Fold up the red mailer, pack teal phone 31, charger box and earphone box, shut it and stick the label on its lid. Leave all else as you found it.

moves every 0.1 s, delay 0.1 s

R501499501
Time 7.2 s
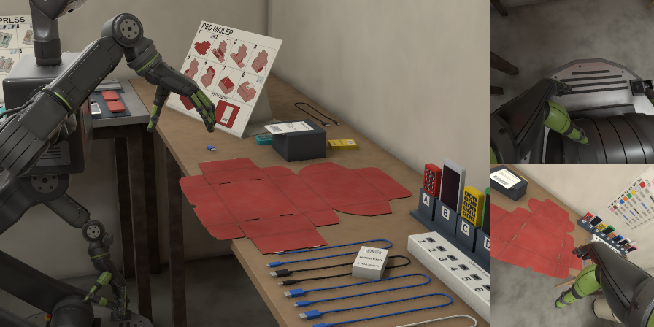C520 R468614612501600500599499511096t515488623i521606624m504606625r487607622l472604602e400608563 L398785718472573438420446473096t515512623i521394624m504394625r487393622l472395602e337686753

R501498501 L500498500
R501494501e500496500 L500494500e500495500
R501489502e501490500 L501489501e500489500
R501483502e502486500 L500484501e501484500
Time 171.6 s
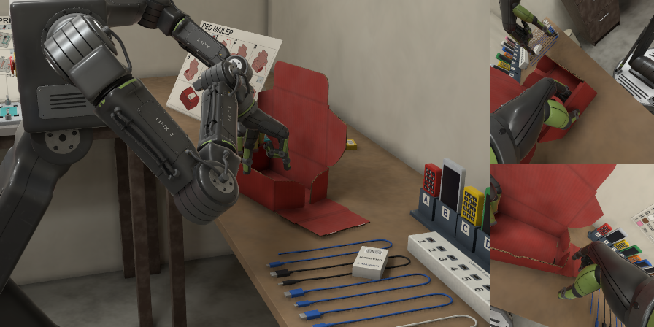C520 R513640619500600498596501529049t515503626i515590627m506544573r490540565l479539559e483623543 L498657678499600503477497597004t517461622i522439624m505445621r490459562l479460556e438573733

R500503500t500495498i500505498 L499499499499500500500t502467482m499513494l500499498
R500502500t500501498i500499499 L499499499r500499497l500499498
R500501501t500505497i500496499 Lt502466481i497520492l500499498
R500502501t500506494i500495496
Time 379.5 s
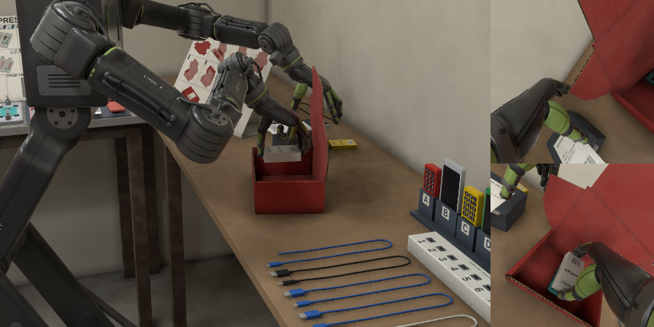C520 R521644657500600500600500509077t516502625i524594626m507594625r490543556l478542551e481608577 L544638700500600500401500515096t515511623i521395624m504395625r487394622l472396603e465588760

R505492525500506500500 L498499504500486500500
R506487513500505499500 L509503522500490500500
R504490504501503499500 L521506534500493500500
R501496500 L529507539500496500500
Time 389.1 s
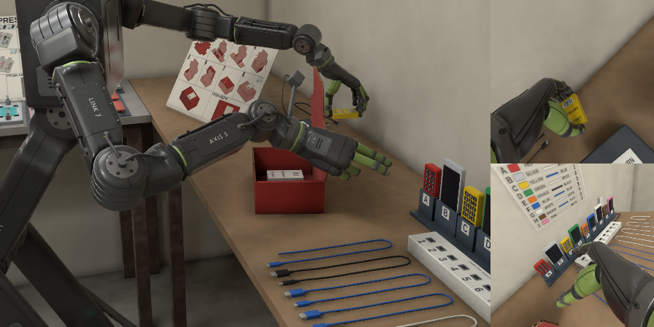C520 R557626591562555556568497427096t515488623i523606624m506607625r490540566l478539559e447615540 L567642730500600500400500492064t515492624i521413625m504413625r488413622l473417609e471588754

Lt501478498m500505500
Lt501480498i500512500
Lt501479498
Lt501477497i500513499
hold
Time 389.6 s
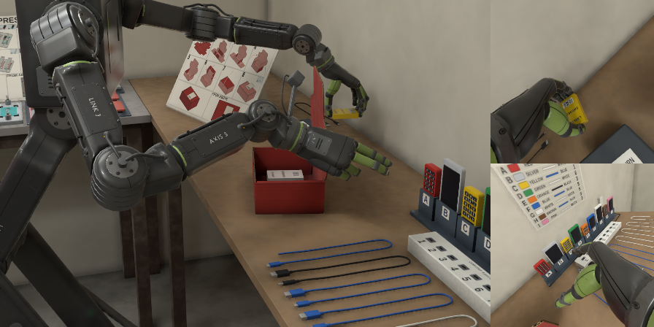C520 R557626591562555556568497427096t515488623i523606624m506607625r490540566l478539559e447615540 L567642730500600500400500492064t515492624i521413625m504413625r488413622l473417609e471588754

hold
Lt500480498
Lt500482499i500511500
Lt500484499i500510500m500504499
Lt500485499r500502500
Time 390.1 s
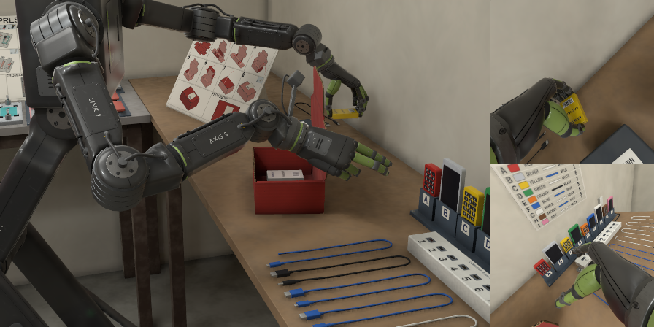C520 R557626591562555556568497427096t515488623i523606624m506607625r490540566l478539559e447615540 L567642730500600500400500492064t515492624i521413625m504413625r488413622l473417609e471588754

Lt500483499
Lt500481499i499511500r500503500
Lt500480499i499512500m500505500
Lt501479498
Lt501478498i500513500
Lt501473496i500516499m500507499r500504500
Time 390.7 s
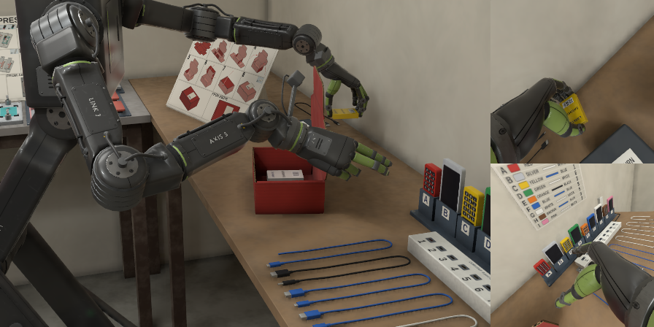C520 R557626591562555556568497427096t515488623i523606624m506607625r490540566l478539559e447615540 L567642730500600500400500492064t515492625i521413626m504413625r487413622l473417609e471588754

hold
Lt501473496
Lt501475497
Lt500477497i500514499m500506499
Lt500480498i500512499m500505499r500503500
Lt500482499i500511500m500504500
Lt500484499i500510500
Lt500485499i500509500m500503500r500502500
Lt500480498i500512499m500505499r500503500
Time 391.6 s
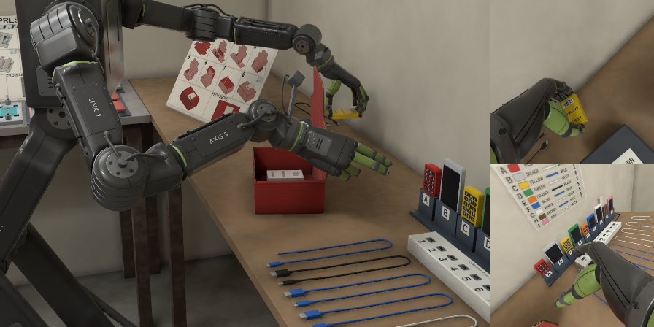C520 R557626591562555556568497427096t515488623i523606624m506607625r490540566l478539559e447615540 L567642730500600500400500492065t515493624i521413625m504413625r487413622l473417609e471588754

Lt500476497i500514499m500506499
hold
Lt500477497
Lt501479498i499512500m500505500
Lt501480498
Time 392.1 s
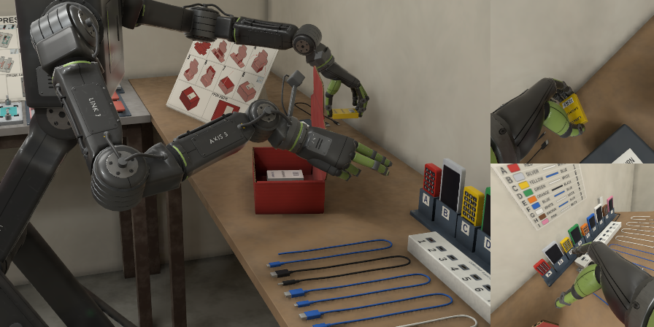C520 R557626591562555556568497427096t515488623i523606624m506607625r490540566l478539559e447615540 L567642730500600500400500492064t515492624i521413625m504413625r487413622l473417609e471588754

Lt500481499i500511500m500504500
hold
Li500512499
Lt501477497i500513499m500506499
Lt501474496i499515499
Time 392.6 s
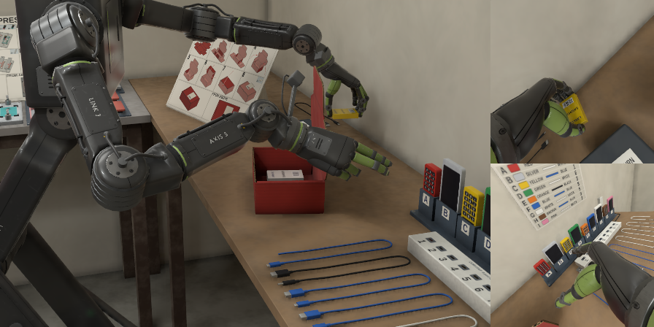C520 R557626591562555556568497427096t515488623i523606624m506607625r490540566l478539559e447615540 L567642730500600500400500492064t515493625i521414625m504413625r487413622l473417609e471588754

L500499497
L502500484t501476497i500514499
L504502468t500480498i500512499m501505499
L506502455t500484499i500510500m501504500
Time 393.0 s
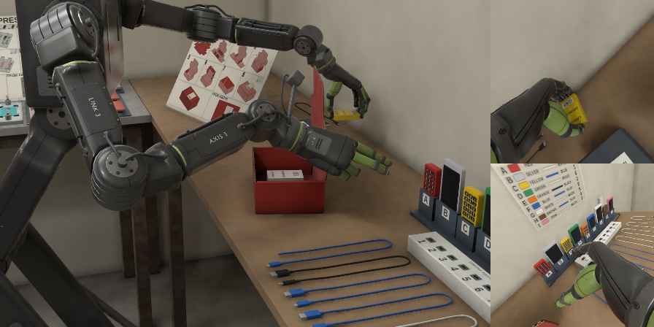C520 R557626591562555556568497427096t515488623i523606624m506607625r490540566l478539559e447615540 L568643725500600500400500492064t515492624i521413625m504413625r487413622l473417609e472588752

L507500448501501500500t500487500i500508500m500503500r501502500e521501470
L508496447t500489500i500507500m500502500
L507492450t500487500i500508500m500503500r500502500
L504489460500501500500t501480498i500511499m500505499
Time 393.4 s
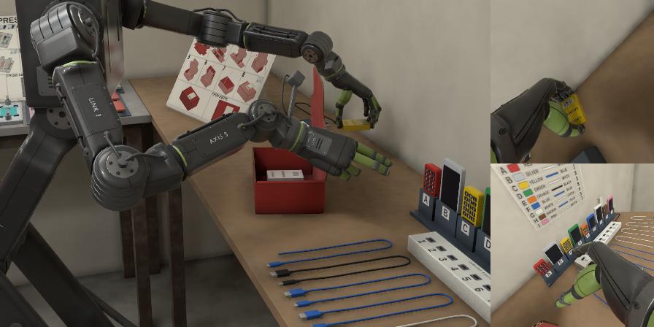C520 R557626590562555556568497427096t515488623i523606624m506607625r490540566l478539559e447615540 L572643704500600501400500493065t515493624i521413625m504413625r488413622l473417609e479589741

L502484471t501471496i499516499m500507499r500504500
L498481482500501499500t502469495i499517499
L494480489t501472496i499516499
L490479499499501500500t501477497i500514499m500506499
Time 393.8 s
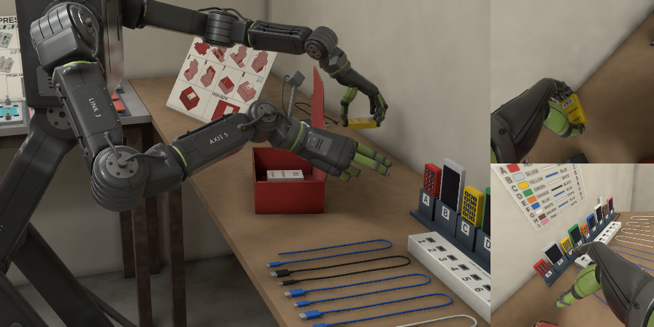C520 R557626590562555556568497427096t515488623i523606624m506607625r490540566l478539559e447615540 L573637692501600501400501494063t515492624i521413625m504413625r487413622l473417609e484587733

L486478506499502500500t500481499i500512500m500505500r500503500
L479478514t500485499i500510500m500504500e491490524
L473479520500501501500t500488499i500508500m500503500r500502500
L466482524500501501500t500486499i500509500
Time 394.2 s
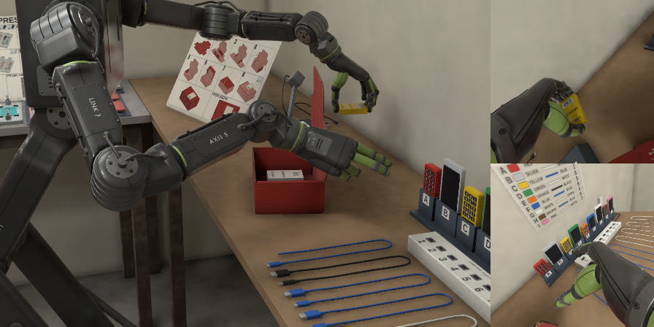C520 R557626590562555556568497427096t515488623i523606624m506607625r490540566l478539559e447615540 L566628695501600500400501496064t515493624i521413625m504413625r487413622l473417609e481584740

L462487525t500482499i500511500m501504500
L459494523500501500500t500480499r500503500
L458499518
L459504511500501501500t501479498i500512499m500505499
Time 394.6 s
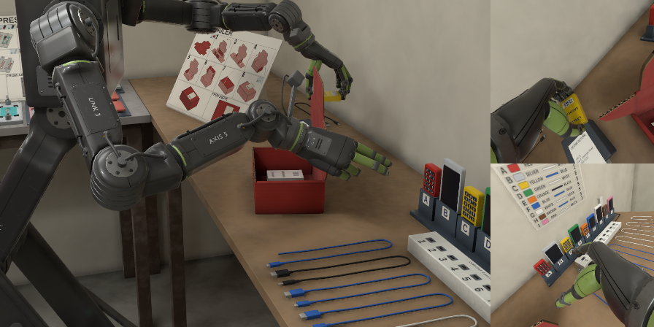C520 R557626591562555556568497427096t515488623i523606624m506607625r490540566l478539559e447615540 L550623705501600501400501497064t515492624i521413625m504413625r487413622l473417609e471583756

L461508504t501477497i499514499m500506499e479500519
L463512496500501501500t501475497e483502514
L465514490t501476497e488503509
L468515482t501478498i500513500e495508502
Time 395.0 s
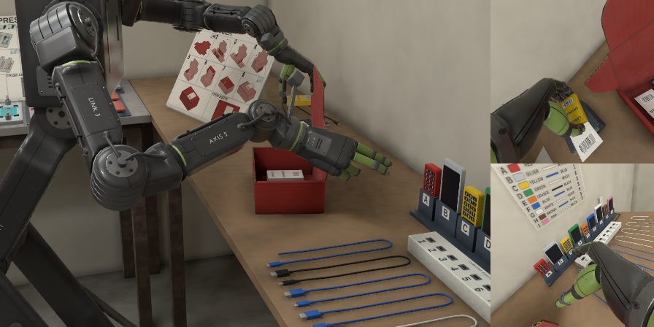C520 R557626591562555556568497427096t515488623i523606624m506607625r490540566l478539559e447615540 L535627706501600500400501498064t515492624i521413625m504413625r487413622l473417609e461583764

L471515475t501480498i500512500m500505500
L475517467t500481499
L479517461t500481498
L484515454500501500500t500480498m500505499
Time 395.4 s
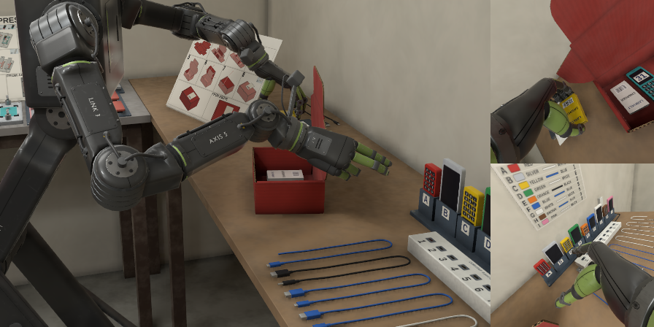C520 R557626591562555556568497427096t515488623i523606624m506607625r490540566l478539559e447615540 L523634696500600501400500498064t515492624i521413625m504413625r487413622l473417609e461588763

L488513449t501478497i500513499e526518464
L493510447e528515458
L498508446r501503500e527514454
L501506446t500480499i500512500e525512451
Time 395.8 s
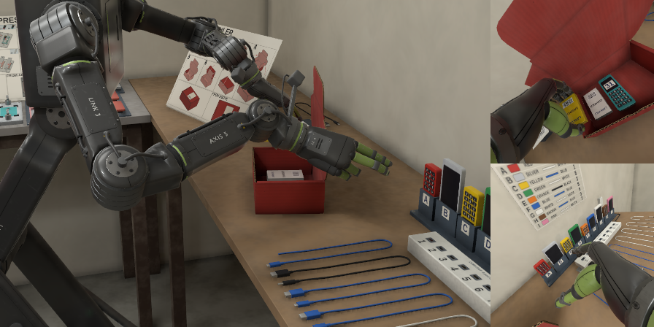C520 R557626591562555556568497427096t515488623i523606624m506607625r490540566l478539559e447615541 L518640672500600501400500499064t515492624i521413625m504413625r487413622l473417609e472596748

L504503446t500483499i500510500m500504500e522509449
L507501446t500486500i500509500m500503500r500502500e519506448
L509500447499500500500t500486499e515503448
L511498448t500482499i499510500m500504500e512499448
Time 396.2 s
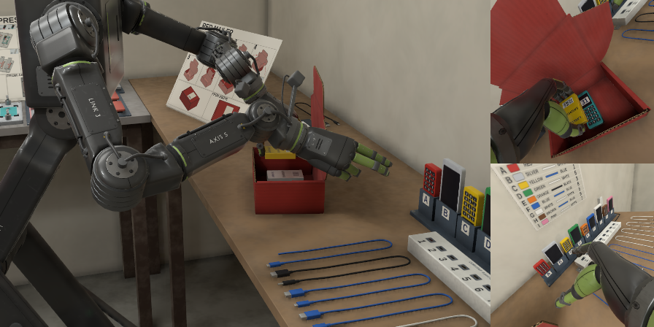C520 R557626590562555556568497427096t515488623i523606624m506607625r490540566l478539559e447615540 L521642651500600501400500499065t515493624i521413625m504413625r488413622l473417609e481600726

L511499452t501477497i499513499m500506499r500503500e508498451
L506515470t501475497i499514499e501505469
L502532490
L499542502t501478498i500513500
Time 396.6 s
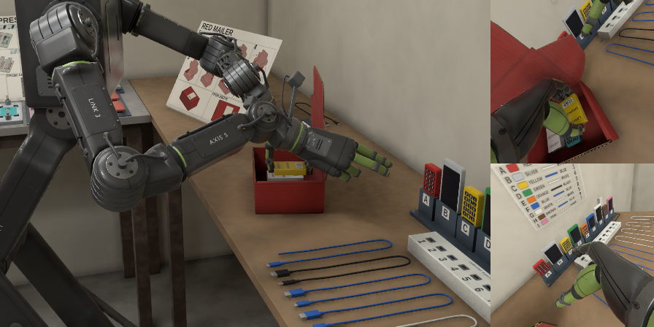C520 R557626590562555556568498427096t515488623i523606624m506607625r490540566l478539559e447615541 L525645631500600501400500499064t515492624i521413625m504413625r487413622l473417609e485600707

L499540504t501480499i500512500m500505500
L499529502t500482499i500511500
L499515500m500504500
L499509500t501478497i500513499m500506499
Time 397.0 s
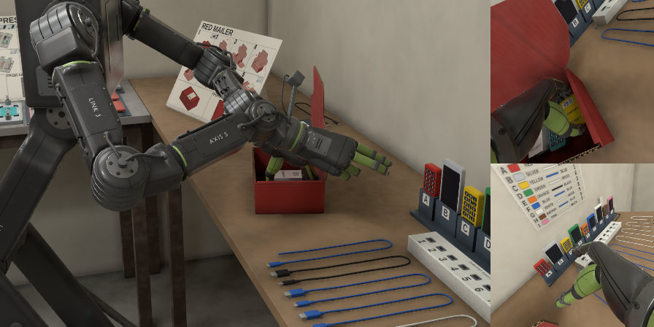C520 R557626591562555556568497427096t515488623i523606624m506607625r490540566l478539559e447615541 L525662631500600500400500499064t515492625i521413625m504413625r487413622l473417609e481607706

L499508501t500482498i500511499m500505499
Lt500494500i500504500m500502500r500501500
Lt500501500i500499500m500499500r500499500l500499500
L499500502t500503500i500496500m500496500r500496500l500496500
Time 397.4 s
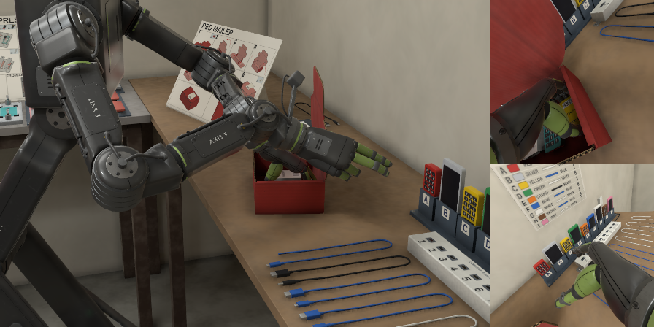C520 R557626590562555556568497427096t515488623i523606624m506607625r490540566l478539559e447615541 L525664631500600500400500499066t515494624i521413625m504413625r487413622l473417609e480609706

Lt500504500i500494500m500494500r500494500l501497500
Lt500511500i500489500m500488500r500490500l500486496
Lt500509500i500493500m500487500
Lt500505500m500488500l499491497
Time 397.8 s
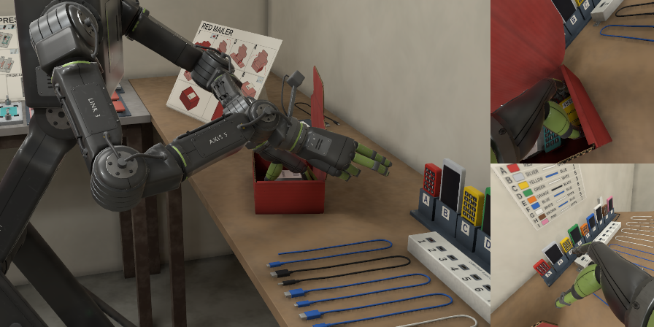C520 R557626590562555556568497427096t515488623i523606624m506607625r490540566l478539559e447615541 L525665631500600500400500499077t515499624i521406625m504408625r487406622l473411608e480609706

Lm500492500
Lm500496500
hold
Lm500499500
L499498501m501500500
L499494501m500501500e504495500
